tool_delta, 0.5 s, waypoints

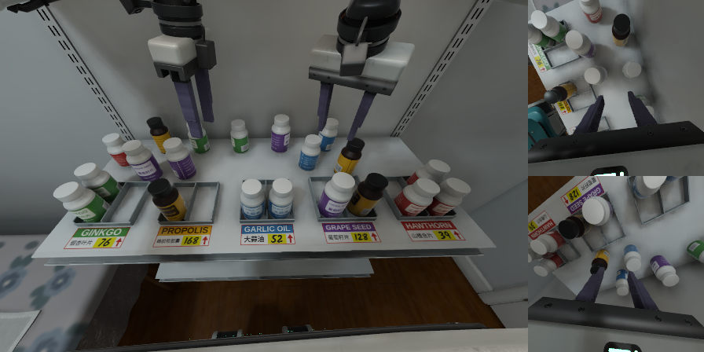R 162 220 340, 17 96 24, -83 1 55, 56. L -142 222 361, -7 100 1, 18 0 98, 56. Base. Head -3 48. Camera 350, 0 74 67, 100 0 0

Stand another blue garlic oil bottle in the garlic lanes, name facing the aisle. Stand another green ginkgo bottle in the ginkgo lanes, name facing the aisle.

R514542506499492501500 L556552514491505583500 B499500500 E500500
